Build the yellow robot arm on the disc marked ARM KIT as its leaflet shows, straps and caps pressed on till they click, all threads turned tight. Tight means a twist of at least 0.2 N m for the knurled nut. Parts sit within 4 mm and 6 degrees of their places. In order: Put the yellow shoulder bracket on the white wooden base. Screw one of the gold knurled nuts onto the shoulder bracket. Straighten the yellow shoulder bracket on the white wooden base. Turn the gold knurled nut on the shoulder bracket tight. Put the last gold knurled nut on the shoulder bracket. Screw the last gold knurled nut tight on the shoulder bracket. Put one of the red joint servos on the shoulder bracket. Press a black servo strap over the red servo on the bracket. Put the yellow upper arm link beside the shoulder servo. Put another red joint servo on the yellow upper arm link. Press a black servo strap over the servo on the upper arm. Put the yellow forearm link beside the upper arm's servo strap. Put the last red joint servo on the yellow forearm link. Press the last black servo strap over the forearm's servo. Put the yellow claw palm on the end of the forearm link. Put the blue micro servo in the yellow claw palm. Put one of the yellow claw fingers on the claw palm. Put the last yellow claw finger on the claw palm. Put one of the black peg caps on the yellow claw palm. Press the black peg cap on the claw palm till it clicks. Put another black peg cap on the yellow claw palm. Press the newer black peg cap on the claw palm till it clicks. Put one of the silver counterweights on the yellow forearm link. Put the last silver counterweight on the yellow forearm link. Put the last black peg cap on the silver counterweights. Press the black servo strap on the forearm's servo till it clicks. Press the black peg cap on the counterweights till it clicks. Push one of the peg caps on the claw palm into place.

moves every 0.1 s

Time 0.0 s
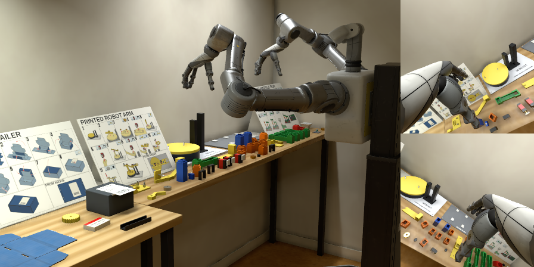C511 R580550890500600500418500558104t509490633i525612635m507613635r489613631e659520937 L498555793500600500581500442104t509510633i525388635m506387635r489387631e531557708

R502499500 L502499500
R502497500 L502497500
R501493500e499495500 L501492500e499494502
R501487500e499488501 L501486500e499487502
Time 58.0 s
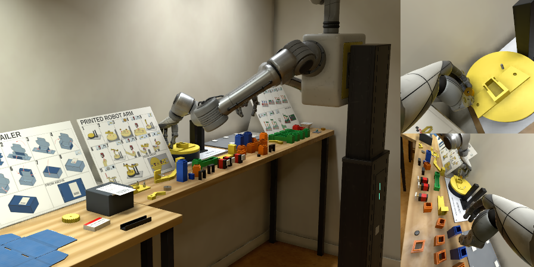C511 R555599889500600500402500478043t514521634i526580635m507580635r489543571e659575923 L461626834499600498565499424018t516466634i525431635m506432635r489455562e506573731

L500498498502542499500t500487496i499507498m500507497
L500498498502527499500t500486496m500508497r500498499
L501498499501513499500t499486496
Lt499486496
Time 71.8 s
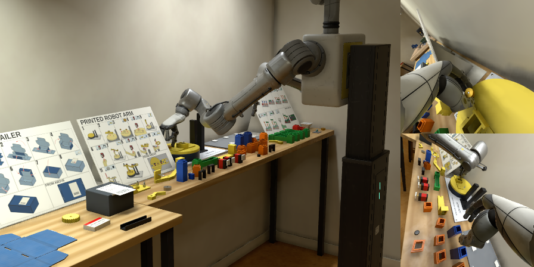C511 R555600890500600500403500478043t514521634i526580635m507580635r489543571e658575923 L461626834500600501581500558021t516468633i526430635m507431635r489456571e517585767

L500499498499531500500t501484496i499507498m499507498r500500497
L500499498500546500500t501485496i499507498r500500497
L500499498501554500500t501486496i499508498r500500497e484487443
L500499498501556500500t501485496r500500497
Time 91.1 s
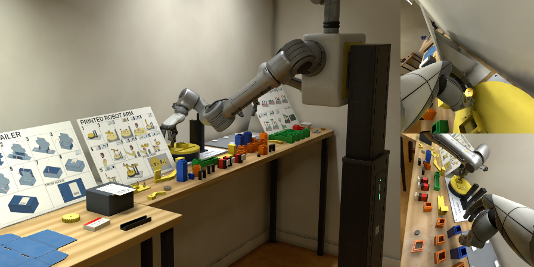C511 R555600890500600500403500478043t514521634i526580635m507580635r489543571e659575923 L461626834500600500571500570020t516468634i526431635m506433635r489453560e516582771

L500499499500514500500t500501500e493497486
L500499499500528500500i500499500m500499500
L500499498500543500500t500501500i500499500m500499500
L501499498501554500500m500498500e484491442
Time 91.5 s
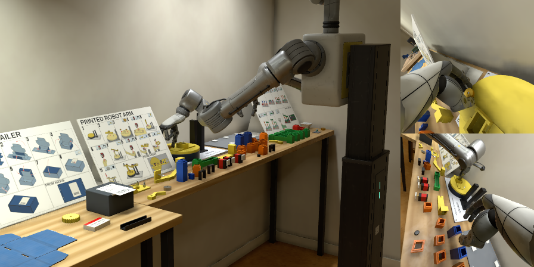C511 R555600890500600500403500478043t514521634i526580635m507580635r489543571e659575923 L461626834500600499593500537023t515469634i526430635m506431635r489453560e513582759

L501499498501558500500
L501499497501558499500e485477444
L501499498501558499500
L501499498502558499500r500501503
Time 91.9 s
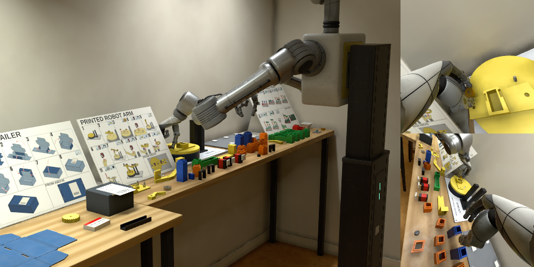C511 R555599889500600500402500478043t514521634i526580635m507580635r489543571e659575923 L461626834500600498589500454024t515470634i526429635m506430635r489453560e506572736

L501498498502557499500r500502504e482459473
L500497498502552499500t500499501i500503500m501501501r500503510
L499497498502538499500t500500501i500502499m501500500
L500497499502520499500t500495499i499504499m500502499r500501504
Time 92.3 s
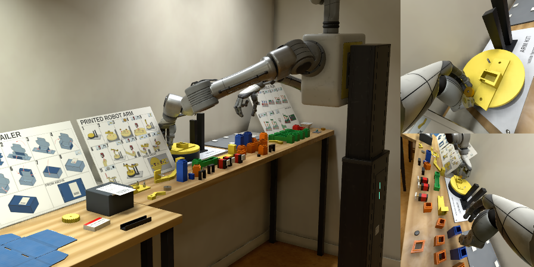C511 R555600889500600500402500478043t514521634i526580635m507580635r489543571e659575923 L461626833499600499534499406024t515469634i526429636m507429636r489457570e499556729

L501497500501498499500t501489496i499506498m500505497r500499498
L501498499500477499500t501485495i499508498m500508497r500500497
L501498500500459500500t501488496i499508498r500500497
L501498500501447501500t500488497i498509498m499508498r500500497
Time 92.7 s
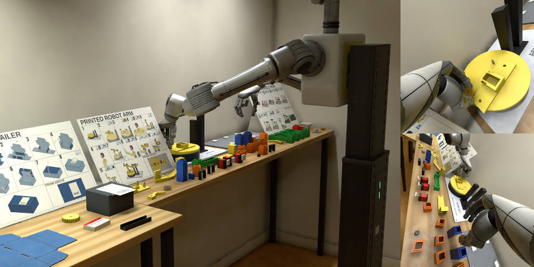C511 R555599889500600500403500478043t514521634i526580635m507580635r489543571e659575923 L461626834501600499559499419019t516465633i526430635m507430635r489456567e501562729

L501498500501442501500t500488497r500500497
L501498501500441501500t500488497r500499497e514533544
L500499501499440501500t500488496r500499497
L499498500499441501500t500488496m501505498r500499497
